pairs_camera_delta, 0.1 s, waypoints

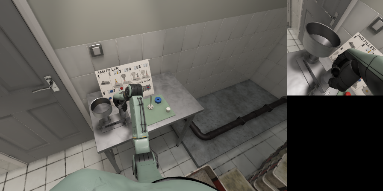R -148 80 885, 0 68 73, -72 -51 47, 37, tips 19 28 148, 31 84 150, 8 84 149, -13 48 74. Base. Head 45 48. Camera 853, 0 -67 -74

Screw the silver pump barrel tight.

position x=+0 y=+0 z=+0 rotation rx=+0.5 ry=+18.1 rz=+19.2 grip=-15 thumb thumb_x=+2 thumb_y=+17 thumb_z=-4 index index_x=-1 index_y=-11 index_z=-2 middle middle_x=+0 middle_y=-10 middle_z=-3 ring ring_x=+0 ring_y=+1 ring_z=-4 | base forward=+0 left=+0 turn_left=-0.1 | head pan=-0.1 tilt=+0.0
